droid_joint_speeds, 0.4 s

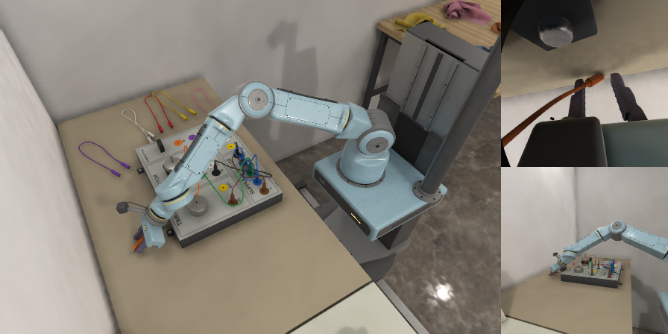R joints 28 63 43 73 -97 33 -126, 819 -84 20, 67 -9 -73, 14 99 1, 36. Torso joints 428. Base. Camera 795 552 918, -32 -59 -74, -87 49 -2

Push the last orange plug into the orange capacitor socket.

[0.00, 0.01, -0.01, 0.00, 0.00, 0.00, 0.00, 1.00, 0.000, 0.000, 0.000, 0.000]
